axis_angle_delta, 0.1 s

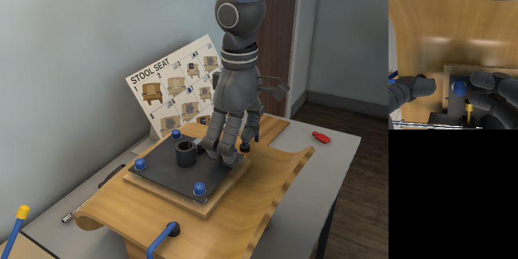R 391 -590 236, 0 0 -100, 78 63 0, 44, tips 0 -34 158, 15 32 160, -15 33 160. Base. Camera 601 -107 625, -21 -81 -54, -95 29 -7

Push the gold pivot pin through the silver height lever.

position: 0.1 -0.1 -0.8; gripper: 4.4; thumb: 0.0 0.0 0.0; index: 0.0 0.0 0.0; middle: 0.0 0.1 0.0
base: 0.0 0.0 0.0
